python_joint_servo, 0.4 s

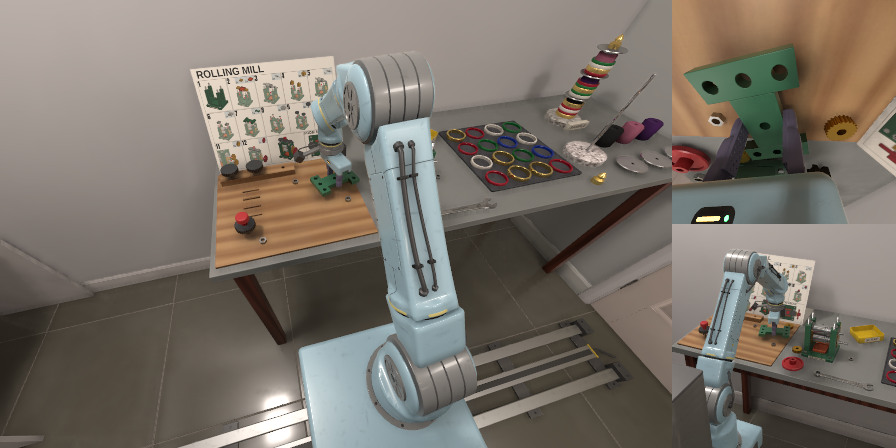R joints -4 35 -2 91 -15 63 58, 609 28 43, 0 0 -100, 96 29 0, 40. Torso joints 375. Base. Camera 14 166 557, 61 -16 -78, -25 -97 0
arm.servo_j([-0.072, 0.614, -0.034, 1.589, -0.267, 1.096, 1.008])
arm.gripper.move(0.040)
torso.move(0.375)
base.move(0.000, 0.000, 0.000)

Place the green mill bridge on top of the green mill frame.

arm.servo_j([-0.039, 0.507, -0.079, 1.502, -0.336, 1.335, 0.947])
arm.gripper.move(0.001)
